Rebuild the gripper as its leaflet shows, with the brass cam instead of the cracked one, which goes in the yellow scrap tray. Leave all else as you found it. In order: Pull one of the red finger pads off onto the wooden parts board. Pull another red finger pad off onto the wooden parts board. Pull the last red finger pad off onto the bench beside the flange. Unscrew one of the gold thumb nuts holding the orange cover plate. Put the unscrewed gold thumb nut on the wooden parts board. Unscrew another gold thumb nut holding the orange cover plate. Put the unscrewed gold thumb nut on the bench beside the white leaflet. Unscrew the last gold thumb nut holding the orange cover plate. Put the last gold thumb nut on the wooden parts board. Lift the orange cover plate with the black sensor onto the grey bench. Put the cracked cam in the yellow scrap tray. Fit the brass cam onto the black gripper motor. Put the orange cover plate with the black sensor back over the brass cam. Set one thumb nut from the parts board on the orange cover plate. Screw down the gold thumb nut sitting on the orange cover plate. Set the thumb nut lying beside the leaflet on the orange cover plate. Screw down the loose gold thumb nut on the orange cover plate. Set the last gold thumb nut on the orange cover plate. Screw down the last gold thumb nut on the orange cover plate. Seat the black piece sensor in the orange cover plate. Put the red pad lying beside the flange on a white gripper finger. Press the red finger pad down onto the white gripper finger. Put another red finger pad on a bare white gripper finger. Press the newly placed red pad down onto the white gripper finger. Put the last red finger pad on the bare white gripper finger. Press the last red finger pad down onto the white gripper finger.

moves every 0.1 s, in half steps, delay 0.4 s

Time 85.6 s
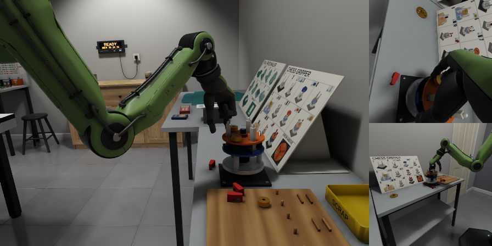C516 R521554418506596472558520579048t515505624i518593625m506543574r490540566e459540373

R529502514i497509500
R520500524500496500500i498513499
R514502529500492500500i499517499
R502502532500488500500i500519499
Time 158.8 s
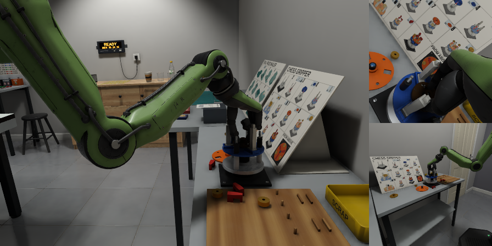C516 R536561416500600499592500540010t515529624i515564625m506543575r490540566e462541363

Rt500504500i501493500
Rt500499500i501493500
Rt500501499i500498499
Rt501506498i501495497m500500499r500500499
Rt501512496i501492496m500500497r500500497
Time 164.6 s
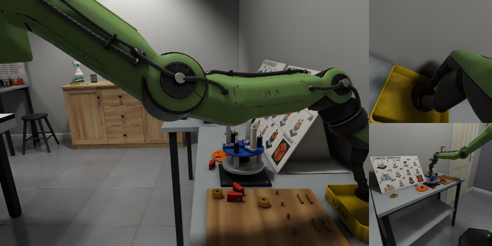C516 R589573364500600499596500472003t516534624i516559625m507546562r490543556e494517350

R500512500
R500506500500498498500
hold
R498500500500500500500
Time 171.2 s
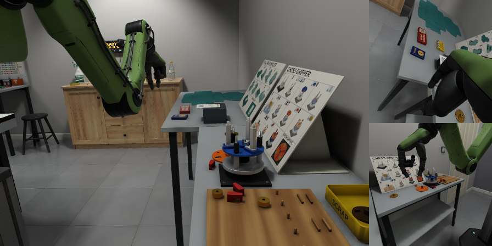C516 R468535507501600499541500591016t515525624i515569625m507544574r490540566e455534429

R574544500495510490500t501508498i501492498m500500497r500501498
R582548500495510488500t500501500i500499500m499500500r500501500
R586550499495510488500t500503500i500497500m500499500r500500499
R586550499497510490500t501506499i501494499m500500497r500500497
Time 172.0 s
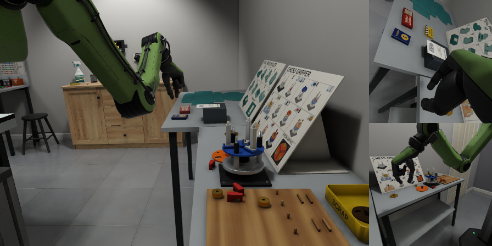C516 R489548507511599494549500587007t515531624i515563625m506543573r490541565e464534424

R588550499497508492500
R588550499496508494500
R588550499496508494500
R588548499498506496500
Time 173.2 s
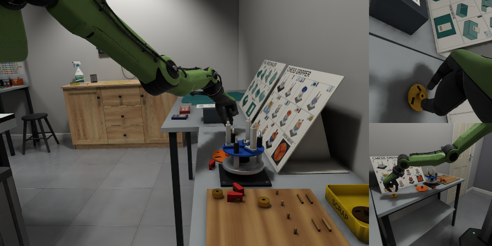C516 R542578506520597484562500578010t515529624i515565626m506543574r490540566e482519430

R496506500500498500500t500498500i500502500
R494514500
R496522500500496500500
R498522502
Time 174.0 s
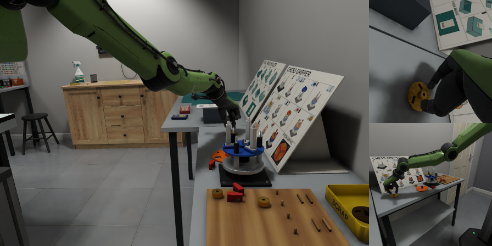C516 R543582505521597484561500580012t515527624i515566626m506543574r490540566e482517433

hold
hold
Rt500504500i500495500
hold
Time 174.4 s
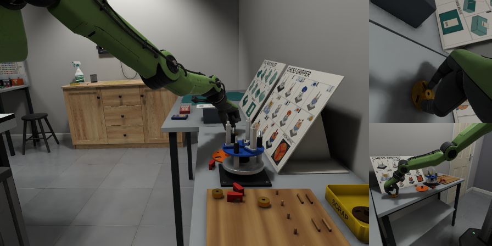C516 R543585506521597484559500580012t515527624i515566626m506543574r490540566e482516434

Rt500504500i500494500
Rt500504500i501494500
Ri501494500
Rt500503500i500499499
Rt500502499i500495498
Rt501506498i501492497m500500498r500500498
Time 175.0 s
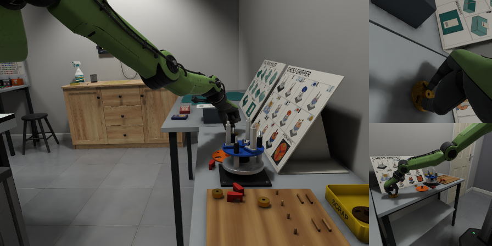C516 R543585506521597484559500580006t515531624i515562626m506543574r490540566e481516434

Rt501508497i502489497m500500497r500500497
Rm500500497
Rm500500497r500500497
Rt501509498i501492497m500500497r500500497
Rm500500497
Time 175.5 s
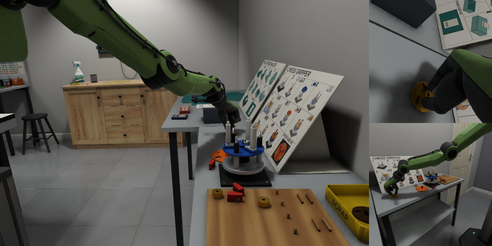C516 R543585506521597484559500580003t515532624i516558625m506544573r490541565e481516434

Rm500500497r500500497
hold
R500500500504506502500m500500497r500501497
R502500498510516507500
R504498498513524511500m500500497r500501498
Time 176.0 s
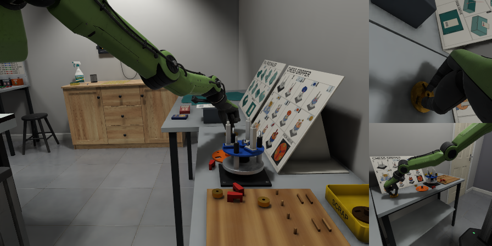C516 R543585505521597484559500580003t515532624i516558625m506544569r490541561e481516434

R504498498513528513500
R502500498513528513500m500501498r500501498
R502500496513528511500
R502498496513528511500
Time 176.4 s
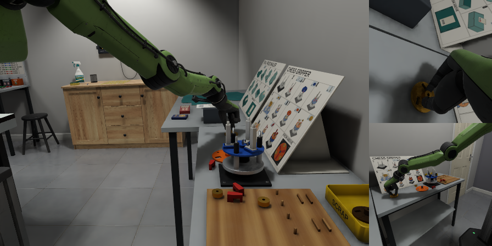C516 R543585505515598488567499574003t515532624i516558625m506544565r490542557e482516434

R502500496513528511500
R502500498509522509500
hold
hold
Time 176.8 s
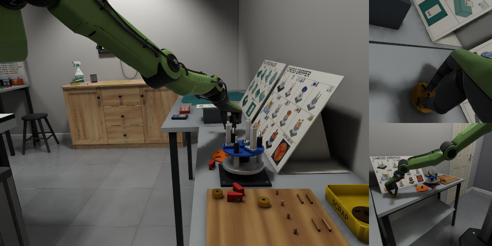C516 R544585505506600495580499561003t514533624i516558625m507545564r490542556e482515434

R500500500500500500500
hold
hold
Rt501505499i500496499
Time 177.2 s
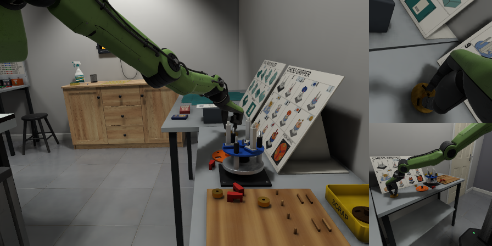C516 R544585505500600500587500550004t514532624i516558625m507545564r490543555e483515434

Rt499500500i500499500
Rt500498500i500502500
Rt500497500i500503500
Rt500496500i499504500
Rt500495500i499507500m500500502r500499503
R498498500t501497500m500498504r500499505
Ri500505500m500499503r500498508
Ri500502500m500499506
Rm500500505r500499505
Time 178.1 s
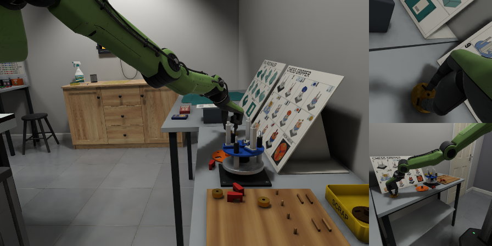C516 R544585505500600500586500550009t514529624i515561625m507545564r490543556e483515434

Rm500501504
Rm500500502r500500502
Rm500500502
hold
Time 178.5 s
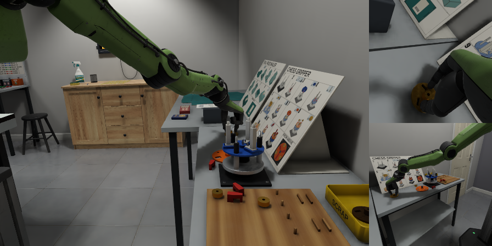C516 R544585505500600500587500550014t515526624i515567625m507543569r490540563e483515434

Rm499500502
R500500500
R500500498
R498500498m500500501
R498502498
hold
R500502500
hold
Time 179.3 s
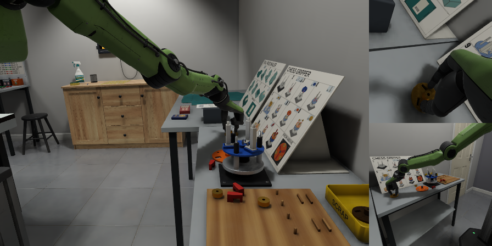C516 R544585505500600500587500550014t515526624i515567625m506543574r490540566e483515433

hold
Rt500504500i500496500
hold
R500500500t500504500i500495500
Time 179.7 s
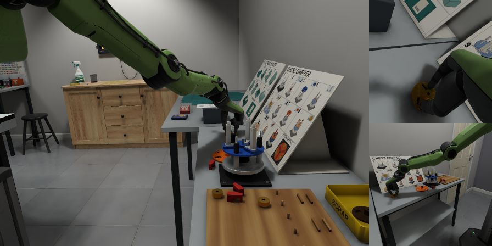C516 R544585505500600500587500550014t515526624i515567625m506543574r490540566e483515433

Rt500504500i500495500
Rt500504500i500495500
Rt500504500i501494500
Rt500499500i501494500
Rt500501499i500498499
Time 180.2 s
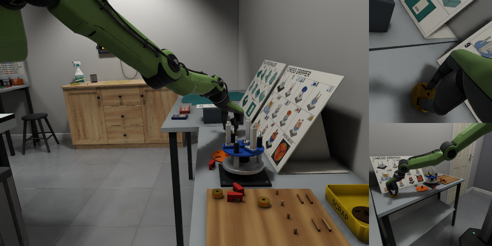C516 R544585505500600500587500550009t515530624i515564626m506543574r490540566e483515433

Rt501506499i501494498m500500499r500500499
Rt501511497i501492497m500500497r500500497
hold
Rt501511497i501491497m500500497r500500497
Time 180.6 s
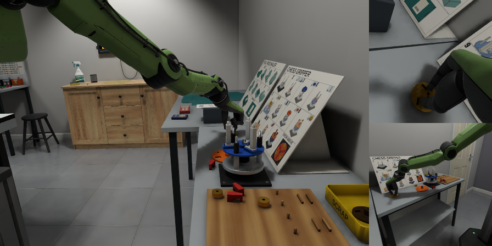C516 R544585505500600500587500550004t515532625i516560626m506543574r490540566e483515433

Rt501510497m500500497r500500497
Rm500500497
Rm500500497r500500497
hold
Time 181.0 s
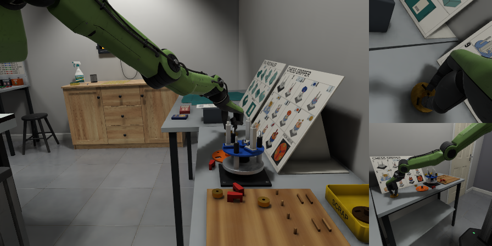C516 R544585505500600500587500550003t515533624i516558625m506543572r490540563e483515434

Rm500500497r500501497
hold
R500496500500502500500
R500490500m500500497r500501498
R500486500500502500500
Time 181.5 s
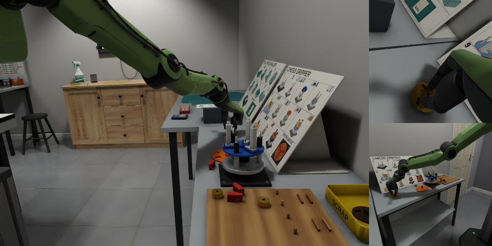C516 R544585505500600500587500550003t515533624i516558625m506544568r490540559e483515434

R498484500500502500500
R490474499m500501498r500501499
R476458502500500498500
R448448502498494496500
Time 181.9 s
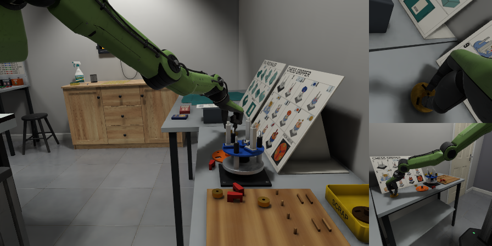C516 R544584505500600500587500549003t515533624i516559625m506544565r490542557e483516433

R420446502498486496500
R406446503496480496500
R404444503498478496500
R403444505498478498500
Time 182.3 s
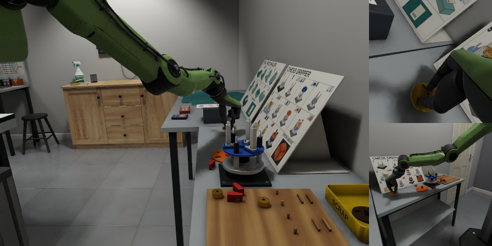C516 R538576505502600500587499550003t515533624i516559625m506545563r490543555e482521427

R403446505498478500500
R403446507498478502500
R403446505498476502500
R403446505498476502500
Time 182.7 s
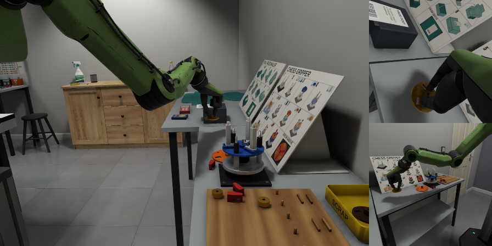C516 R519564505505600499578496562003t515533624i516559625m506545563r490543555e478529419

R403446505498474502500
R403444507500474504500
R403444507500474504500
R407446505500474506500
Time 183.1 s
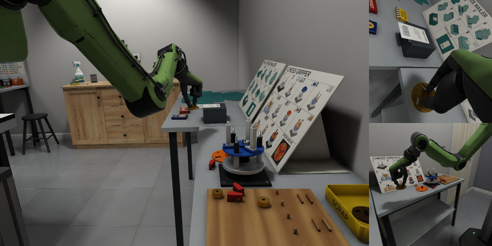C516 R502554505505600499568497573003t515533624i516559625m506545563r490543555e473532419

R413450505500476506500
R429458505500480506500
R448470502500486504500
R472484502500492502500
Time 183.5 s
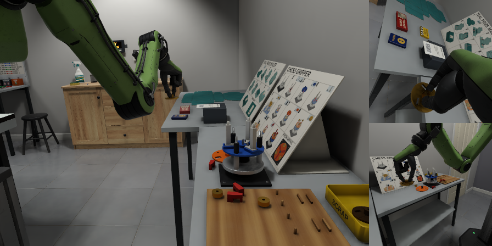C516 R480541506503600500552499585003t515533624i516559625m506545563r490543555e462535425

hold
hold
hold
R498498500
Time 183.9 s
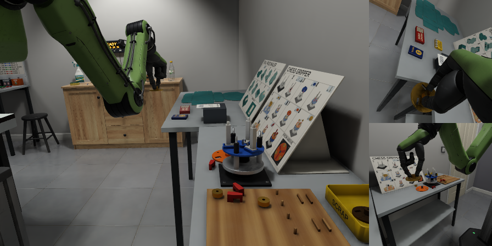C516 R469535506500600500543500590003t515533624i516559625m506545563r490543555e456534429

hold
B500500494
B500500484
B500500471
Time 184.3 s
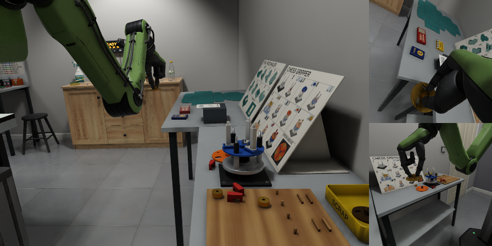C516 R469535507500600500542500591003t515533624i516559625m506545563r490543555e455534429

B500500459
B500500448
R500500498 B500500439
B500500433
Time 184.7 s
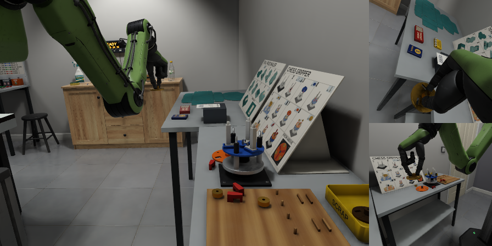C516 R474535503500600500546500589003t515533624i516559625m506545563r490543555e457534427

R502498498 B500500427
B500500423
B500500420
B500500420
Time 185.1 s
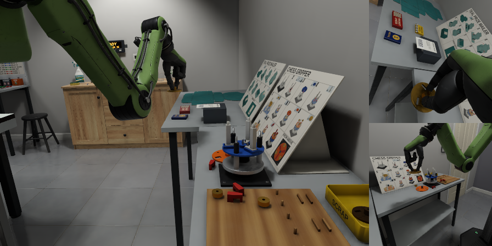C516 R491535489500600500558500581003t515533624i516559625m506545563r490543555e462534418

B500500421
B500500425
B500500430
B500500437
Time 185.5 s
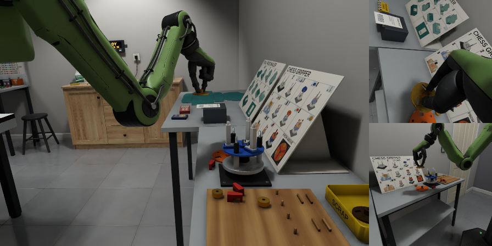C516 R514535463500600500575500566003t515533624i516559625m506545563r490543555e470534401

B500500446
R498500502 B500500456
B500500467
B500500479
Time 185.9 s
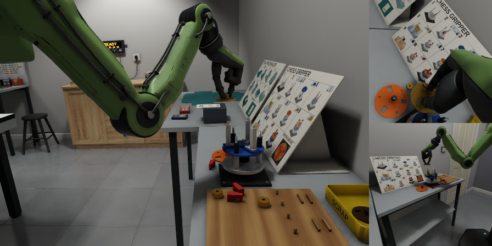C516 R530535434500600500588500548003t515533624i516559625m506545563r490543555e473534382

B500500491
R500498502
hold
hold
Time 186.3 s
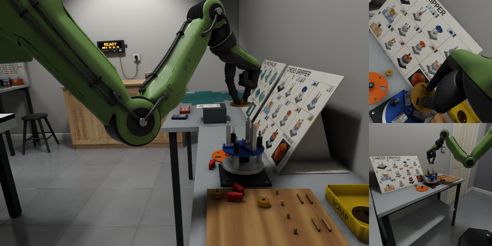C516 R536535417500600500593500537003t515533624i516559625m506545563r490543555e473534371

hold
R500524498
R502550498
R502570498500500500500
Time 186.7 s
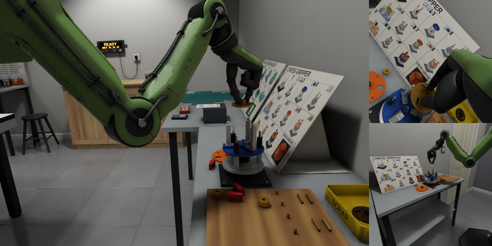C516 R536535416500600500593500537003t515533624i516559625m506545563r490543555e473534369

R502572498
R500566500500498500500
R500552500
R500534500
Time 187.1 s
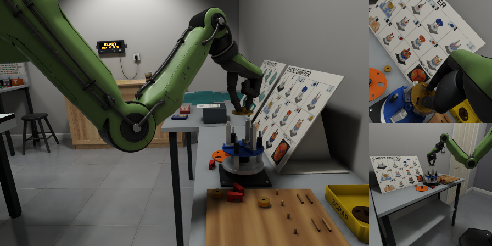C516 R536542416500600500593500537003t515533624i516559625m506545563r490543555e470536368

R500522500
hold
R498502500
hold
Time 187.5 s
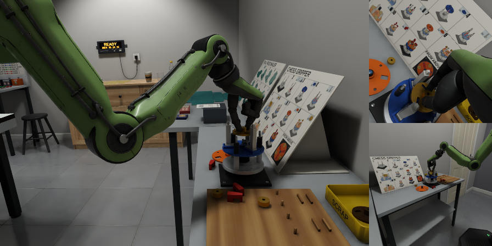C516 R536555416499600500593501538003t515533624i516559625m506545563r490543555e464540364

hold
R500506502498494498500
R500514502496490498500
R500518502496492498500
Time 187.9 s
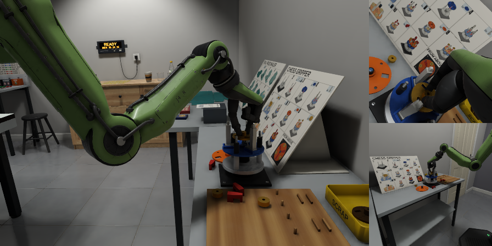C516 R536557416500600500593500538003t515533624i516559625m506545563r490543555e464540363

R500518502498496498500t502510497
R500514502
R498510500500498500500
hold
